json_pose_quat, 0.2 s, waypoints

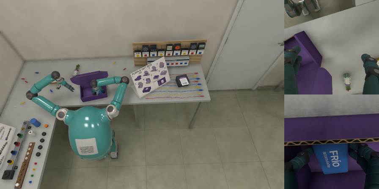R 410 -53 23, 21 4 -98, -18 98 0, 77, tips 0 -49 145, 12 44 147, -12 47 147. L 375 237 193, 9 0 -100, 34 94 3, 126, tips 0 75 145, 12 -74 146, -12 -74 146. Base. Camera -721 -521 1646, 55 0 -83, -6 -100 -4
{"right": {"position": [0.410, -0.053, 0.023], "rotation": [0.107, -0.088, 0.990, 0.012], "gripper": 0.077, "thumb": [0.000, -0.049, 0.145], "index": [0.012, 0.044, 0.147], "middle": [-0.012, 0.047, 0.147]}, "left": {"position": [0.375, 0.237, 0.193], "rotation": [0.044, 0.174, 0.984, 0.007], "gripper": 0.126, "thumb": [0.000, 0.075, 0.145], "index": [0.012, -0.074, 0.146], "middle": [-0.012, -0.074, 0.146]}, "base": [0.000, 0.000, 0.000]}

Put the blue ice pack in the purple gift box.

{"right": {"gripper": 0.079, "thumb": [0.000, -0.048, 0.146], "index": [0.012, 0.048, 0.147], "middle": [-0.012, 0.048, 0.147]}, "left": {"index": [0.012, -0.074, 0.147], "middle": [-0.012, -0.074, 0.147]}}
